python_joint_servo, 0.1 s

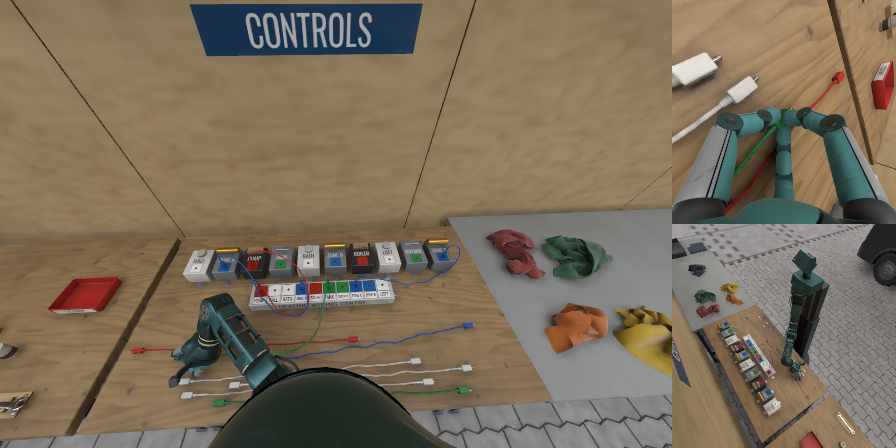R joints -38 19 79 40 -108 8, 355 394 18, 6 71 -70, 89 28 36, 8, tips 0 -13 151, 7 4 149, -14 8 151. Torso joints 725. Base. Camera 108 -15 771, 69 -11 -71, -16 -99 0
arm.servo_j([-0.657, 0.338, 1.387, 0.697, -1.884, 0.138])
arm.gripper.move(0.008)
arm.move_thumb(0.000, -0.013, 0.151)
arm.move_index(0.007, 0.004, 0.149)
arm.move_middle(-0.014, 0.008, 0.151)
torso.move(0.725)
base.move(0.000, 0.000, 0.000)

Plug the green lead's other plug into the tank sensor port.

arm.servo_j([-0.652, 0.322, 1.477, 0.717, -1.934, 0.193])
arm.gripper.move(0.000)
arm.move_thumb(0.000, -0.004, 0.146)
arm.move_index(-0.002, -0.001, 0.143)
arm.move_middle(0.002, -0.001, 0.143)
